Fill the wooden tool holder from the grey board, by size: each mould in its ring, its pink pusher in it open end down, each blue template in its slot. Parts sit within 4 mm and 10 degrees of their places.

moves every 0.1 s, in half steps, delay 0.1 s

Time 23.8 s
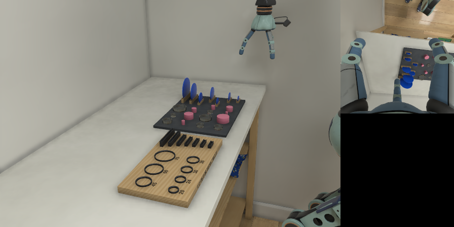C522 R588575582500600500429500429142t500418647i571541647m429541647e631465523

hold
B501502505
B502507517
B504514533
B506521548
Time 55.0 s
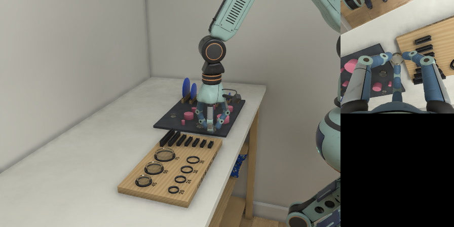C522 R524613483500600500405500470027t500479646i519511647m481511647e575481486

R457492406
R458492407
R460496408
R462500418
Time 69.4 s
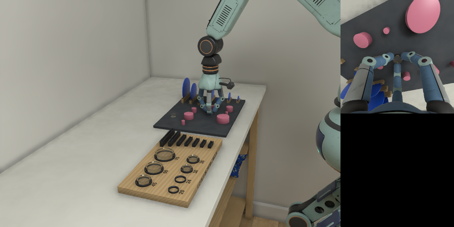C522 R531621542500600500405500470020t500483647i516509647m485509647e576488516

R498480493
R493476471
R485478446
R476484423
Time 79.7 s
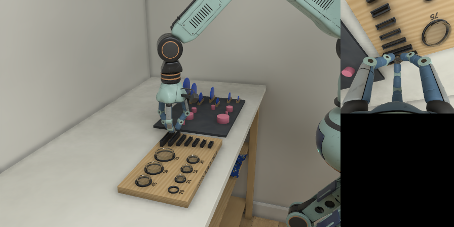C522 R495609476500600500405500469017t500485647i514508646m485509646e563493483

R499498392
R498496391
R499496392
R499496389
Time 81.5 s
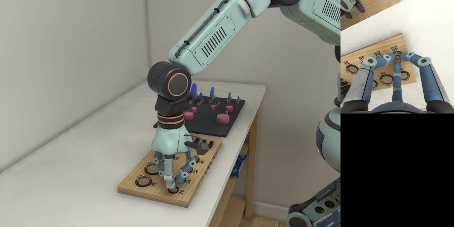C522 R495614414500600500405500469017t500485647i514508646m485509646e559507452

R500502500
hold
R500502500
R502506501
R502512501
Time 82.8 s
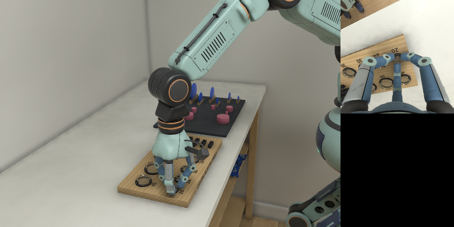C522 R495618414500600500405500469020t500483647i516509647m484510647e558509452

hold
R500494500t500498500i500500499m500500499
R500484500t500499500i499500500m501500500
R505476510t500489500i508505500m492505500
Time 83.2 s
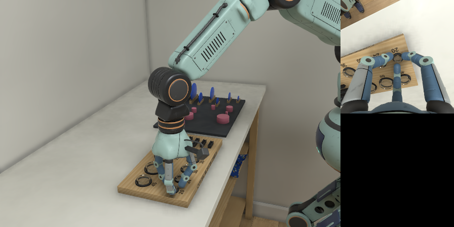C522 R495616414500600500405500469023t500480647i517510646m483510646e559508452

R514474533t500486500i512507501m489507501
R525480560i511506500m490506500
R534486581
R537490589
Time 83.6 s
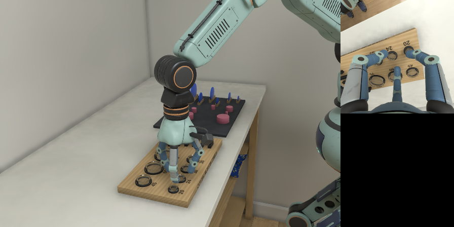C522 R500612426500600500405500469049t500467647i528516647m473516647e562498459

R541494594
R542496593
R540496592
R541496594
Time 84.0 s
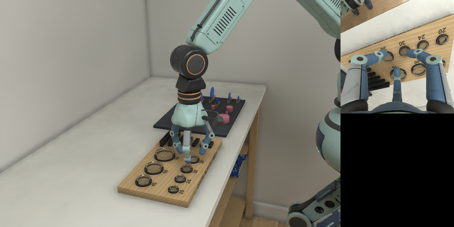C522 R509611447500600499405500469050t500466647i529516646m472516647e568488471

R539498593
R541498594
R539496593501498498500
R540496592
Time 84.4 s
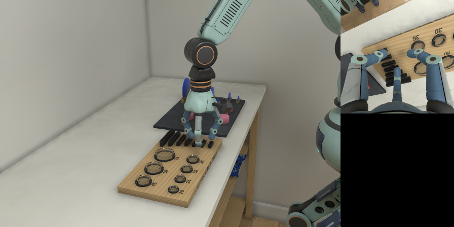C522 R518610468500600499405500469050t500466647i529516646m472516647e573482481

R541498594
R539498593
R539496593
R540496592
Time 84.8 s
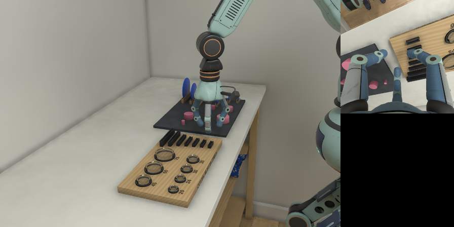C522 R526609489500600499405500469050t500466647i529516646m472516647e579478490

R539498590
R541498594
R541498594
R539502588
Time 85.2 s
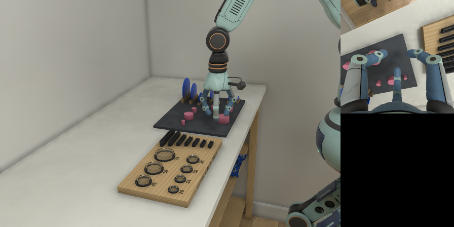C522 R535609510500600499405500469050t500466647i529516646m472516647e584475499

R532506574
R525512555
R512518529
R502518510
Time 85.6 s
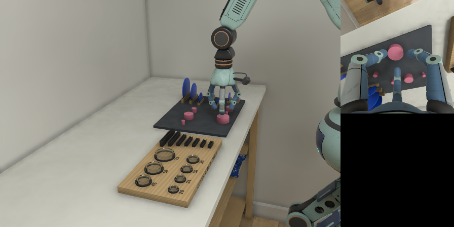C522 R541612522500600499405500469050t500466647i529516646m472516647e585476504

R499510502
hold
hold
R501510498
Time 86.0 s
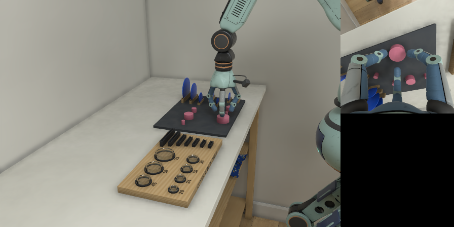C522 R540613522500600500405500469050t500466647i529516646m472516647e584477505

R504520498
R504524498
R501522498
R500516500
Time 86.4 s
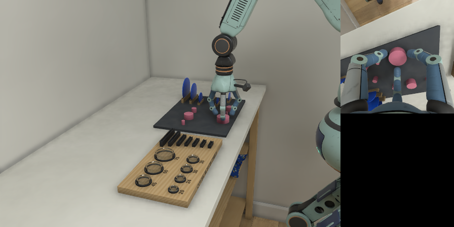C522 R541618522500600500405500469050t500466647i529516646m472516647e581479506

R499510502
hold
hold
Rt500506500i496498500m504497500
hold
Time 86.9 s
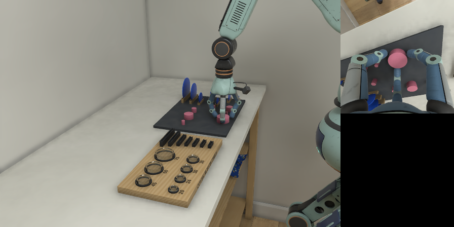C522 R541619522500600500405500469050t500467647i529516646m472516647e580480506

Rt500506500i496498500m504497500
Rt500506500i496498500m505498500
Rt500503499i497498499m504498499
Rt500504498i496497498m505497498
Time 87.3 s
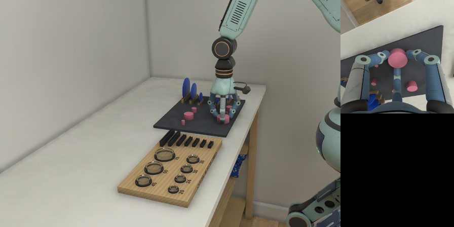C522 R541619522500600500405500469042t500473648i526515647m475515647e580480506

R500498500t500503498
R498488499
R497478495i496498499
R482476477
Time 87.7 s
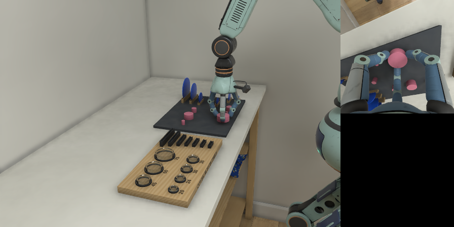C522 R541616521500600500405500469041t500472647i526515646m475514647e582479505

R465478458
R449480439
R440484428
R437488423
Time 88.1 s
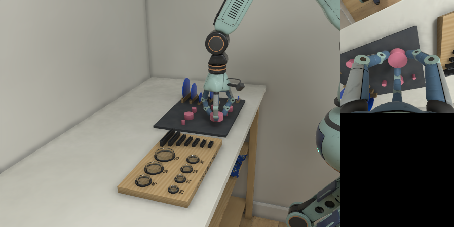C522 R531612509500600500405500469041t500472647i526515646m475514647e580478499

R435490419
R436490420
R436490420
R436492420
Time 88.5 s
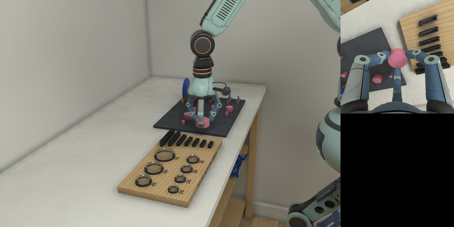C522 R516609491501600500405501469041t500472647i526515646m475514647e574482491

R435492422
R435490422
R437490423
R438492422
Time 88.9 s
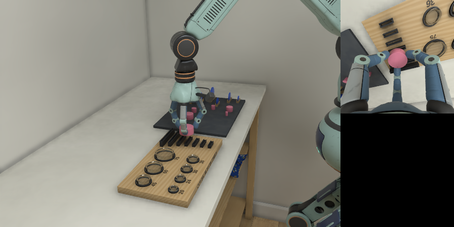C522 R502607474501600500405501469041t500472647i526515646m475514647e567488483

R438494422
R443500431
R454506446
R473512467
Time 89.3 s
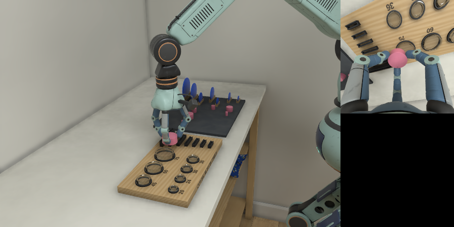C522 R490607458501600500405501469041t500472647i526515646m475514647e560496475

R489518485
R497514497
hold
hold
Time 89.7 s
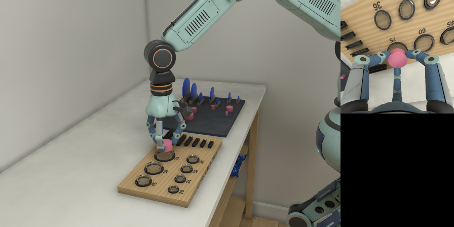C522 R489610457500600500405500469041t500472647i526515646m475514647e559499474

R500500500
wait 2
R499508502
R499518502
R499520502
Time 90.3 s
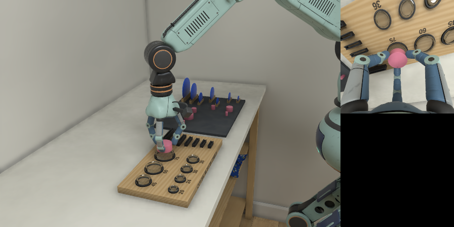C522 R489612457500600500405500469041t500472647i526515646m475514647e558500474

R499518502
R500514500
R500510500t500502499i496499499m503498499
Rt500501500i499500500m501499500
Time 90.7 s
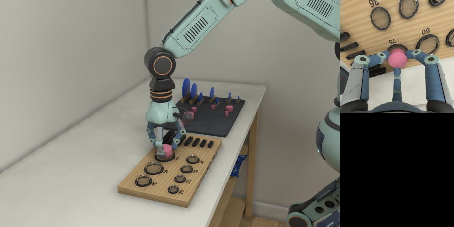C522 R489615457500600500405500469041t500472647i526515646m475514647e557501474

Rt500499500i501501500m499501500
Rt500497500i503502500m498502500
hold
hold
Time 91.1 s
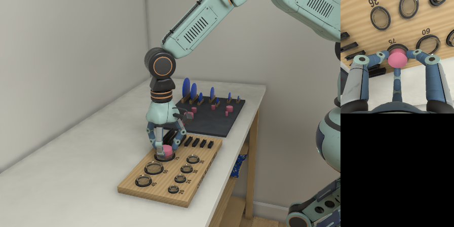C522 R489615457500600500405500469046t500469647i527516646m473516647e557502474

R500498500t500499500i500500501m499500500
R500488500
R502478504t500502500i497498500m502498500
R506476524t500504499i496498499m505497499
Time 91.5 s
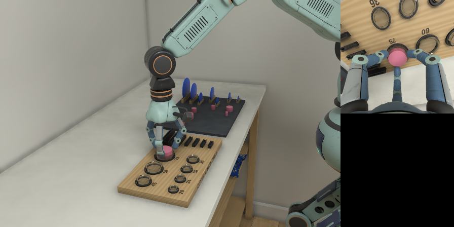C522 R489613457500600500405500469047t500469647i527516647m473516647e558500474

R513478547t500501500i499499500m501500500
R520486572t500503499i495497499m504498499
R526490587500502500500t500500501i499500500m499500500
R528496594
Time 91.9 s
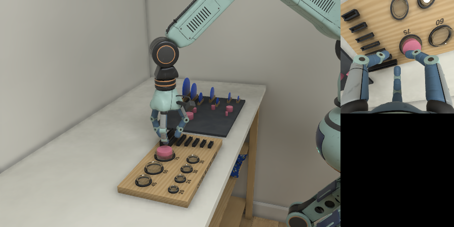C522 R493609472500600500405500469039t500472646i524514646m476514646e562494482

R528498591t500499500
R526500593
R526500593
R526498593
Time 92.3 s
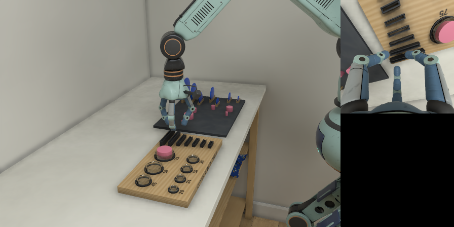C522 R499609492500600499405500469041t500471646i524514646m475514646e565490491

R528500591
R528500591
R526500590
R526502593
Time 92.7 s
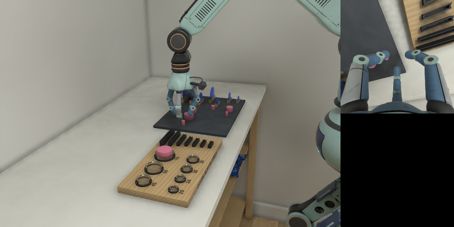C522 R504609513500600499405500469041t500471646i524514646m475514646e569489500

R526504590
R524506580
R518510562
R510518537
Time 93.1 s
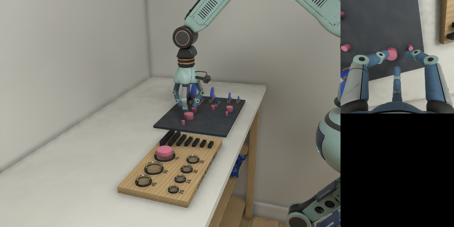C522 R509610530500600499405500469041t500471646i524514646m475514646e570490508

R504520514
R502514504
hold
hold
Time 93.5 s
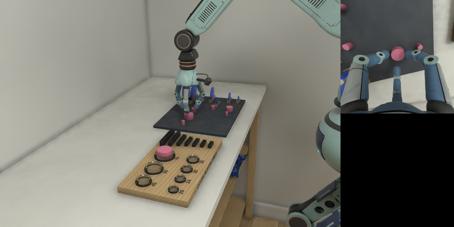C522 R510613532500600500405500469041t500471646i524514646m475514646e569491510

hold
R500510497
R500520497
R501524498
R500522500
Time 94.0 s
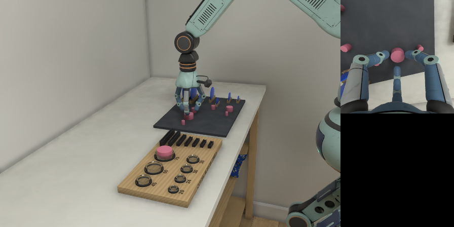C522 R510616532500600500405500469041t500471646i524514646m475514646e568493510

R500516500
R500508500
hold
hold
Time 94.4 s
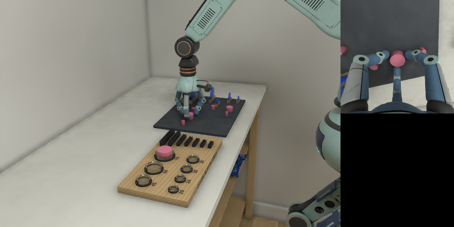C522 R510619532500600500405500469041t500471646i524514646m475514646e567494510

Rt500504500i497498500m504498500
hold
Rt500504500i497498500m504498500
Rt500504500i497498500m504498500
Rt500504500i496498500m504498500
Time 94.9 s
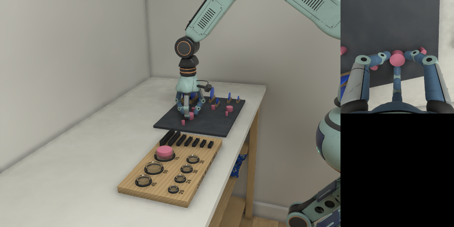C522 R510619532500600500405500469034t500475646i522513646m478512647e567494510

R500502500t500501499i498498499m503499499
Rt500502499i496497498m504498498
hold
R500494500i496498498
R500482500i497499499m503498499
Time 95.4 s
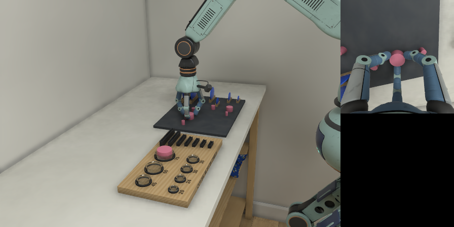C522 R510619532500600500405500469033t500475646i521512646m479512646e567494510

R496472489
R490466465
R481466439
R473472414
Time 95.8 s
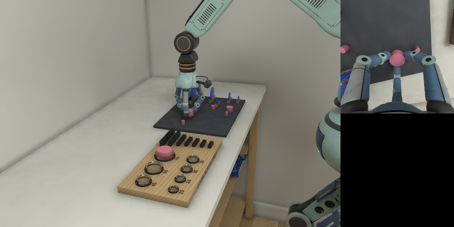C522 R508612527500600500405500469033t500475646i521512646m479512646e569490506

R469482403
R467488399
R466492398
R467492399
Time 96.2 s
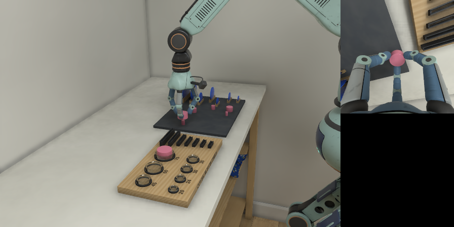C522 R502609506500600500405500469033t500475646i521512646m479512646e567490496

R467492396
R467492396
R469492398
R467492396
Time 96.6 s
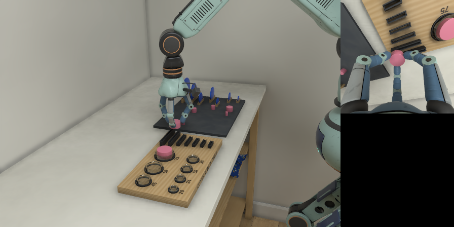C522 R495607483500600500405500469033t500475646i521512646m479512646e563492485

R467492396
R469494400
R467496399
R466498398
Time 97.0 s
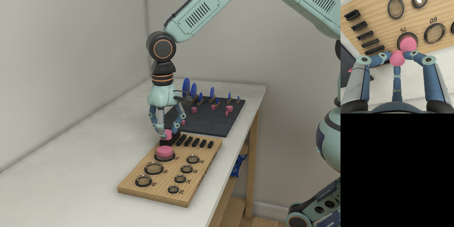C522 R488605460500600500405500469033t500475646i521512646m479512646e559498474

R469504406
R475512421
R482520443
R492524472
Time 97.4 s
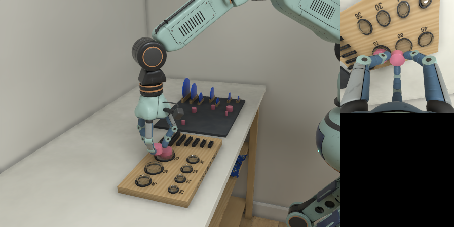C522 R482607441501600500405501469033t500475646i521512646m479512646e555507465

R498520493
R499510502
R500504503
hold
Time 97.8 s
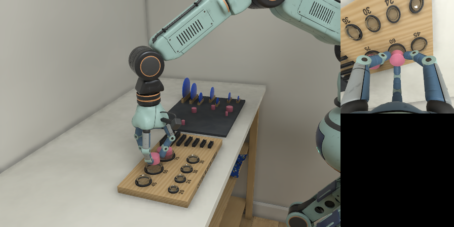C522 R481610439500600500405500469033t500475646i521512646m479512646e554509465

hold
R500508503
R500516503
R500520503
